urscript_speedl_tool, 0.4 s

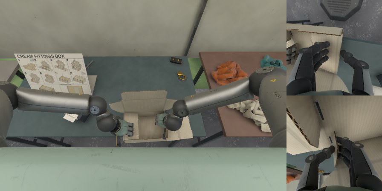R 118 765 264, -5 93 36, -99 -9 8, 0, tips 0 -5 140, 23 11 148, 0 9 146, -23 6 144. L -101 718 183, 19 98 10, -98 19 -2, 30, tips 0 25 145, 23 -20 145, 0 -23 146, -23 -23 146. Base. Head 0 60. Camera 1613, 0 87 50, 100 0 0

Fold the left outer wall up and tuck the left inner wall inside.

speedl(in_tool([0.001, 0.005, -0.001, 0.00, 0.00, 0.00]), a=5) # right
rq_move(254) # right
set_thumb([0.000, 0.000, 0.000]) # right
set_index([0.000, 0.000, 0.000]) # right
set_middle([0.000, 0.000, 0.000]) # right
set_ring([0.000, 0.000, 0.000]) # right
speedl(in_tool([0.011, 0.012, -0.031, 0.88, -0.05, -0.15]), a=5) # left
rq_move(193) # left
set_thumb([0.000, 0.000, 0.000]) # left
set_index([0.000, -0.008, 0.003]) # left
set_middle([0.000, 0.000, 0.000]) # left
set_ring([0.000, 0.000, 0.000]) # left
set_base([0.000, 0.000, 0.000])
set_head([0.00, 0.00])
